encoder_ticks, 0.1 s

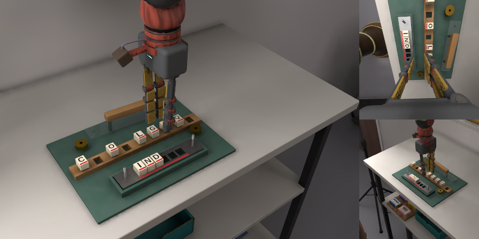R joints -4 20 28 92 1 39 88, 600 44 101, 0 1 -100, 100 9 0, 31. Torso joints 254. Camera 69 340 597, 65 -42 -64, -52 -86 3
2001,2278,2366,3099,2055,2493,3055,31,254

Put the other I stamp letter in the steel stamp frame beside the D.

2027,2317,2352,3052,2051,2512,3031,31,254
